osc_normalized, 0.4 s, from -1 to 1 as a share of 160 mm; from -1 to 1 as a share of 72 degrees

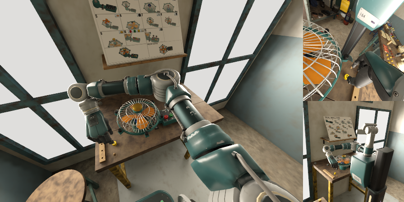R 358 62 76, -1 -17 -99, -100 -1 1, 19, tips 15 23 125, 15 71 126, 6 43 74, -10 40 66, -22 39 59. Base. Head -21 43. Camera 71 -30 493, 71 -26 -66, -36 -93 -2

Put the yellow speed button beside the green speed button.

[0.011, 0.012, -0.210, 0.001, 0.004, 0.003, 0.61, 0.000, 0.000, 0.000, 0.000, 0.000, 0.000, 0.000, 0.000, 0.000, 0.000, 0.000, 0.000, 0.000, 0.000, 0.000, 0.000, 0.000, 0.000, 0.000, 0.000]
